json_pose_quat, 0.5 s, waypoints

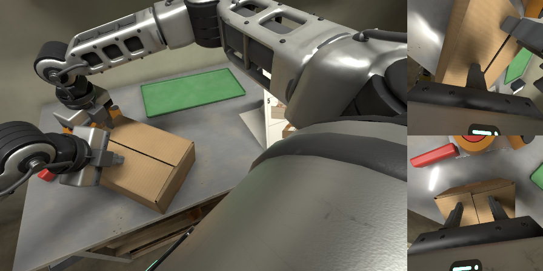R 508 -53 945, 7 6 -100, 39 -92 -3, 58. L 403 -48 942, 18 -42 -89, 56 -70 45, 0. Base. Head -43 53. Camera 93 -50 1339, 44 -41 -80, -68 -73 0
{"right": {"position": [0.508, -0.053, 0.945], "rotation": [0.022, -0.979, -0.196, -0.042], "gripper": 0.058}, "left": {"position": [0.403, -0.048, 0.942], "rotation": [0.236, 0.921, 0.308, 0.021], "gripper": 0.000}, "base": [0.000, 0.000, 0.000], "head": [-0.748, 0.926]}

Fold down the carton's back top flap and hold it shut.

{"right": {"position": [0.508, -0.055, 0.935], "rotation": [0.025, -0.980, -0.194, -0.041]}, "left": {"position": [0.401, -0.048, 0.939], "rotation": [0.232, 0.922, 0.310, 0.020]}, "base": [0.000, 0.000, -0.001], "head": [-0.747, 0.926]}
